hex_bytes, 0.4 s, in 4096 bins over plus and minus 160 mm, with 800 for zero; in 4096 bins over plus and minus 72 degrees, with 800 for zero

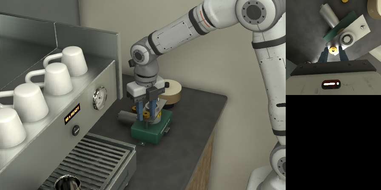R 6 764 1076, 0 100 0, 85 0 53, 34. Base. Camera 864, 0 54 84, 100 0 0

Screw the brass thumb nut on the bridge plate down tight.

800800800801800268B0B800800800
